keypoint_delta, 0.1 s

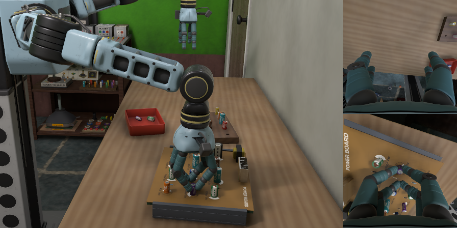R 50 422 721, -2 100 -1, -97 -2 -22, 4, tips 18 -10 129, 19 10 130, -19 5 129, -19 -5 128. L 65 247 1475, 0 100 0, 8 0 -100, 112, tips 19 66 131, 19 -66 131, -19 -66 131, -19 66 131. Base. Camera 480, 1 35 94, 100 -2 0

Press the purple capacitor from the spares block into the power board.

R500499500496500500505501502t500503499i500495498m500496498r500504498 L500500501499500499499500499 B500500500
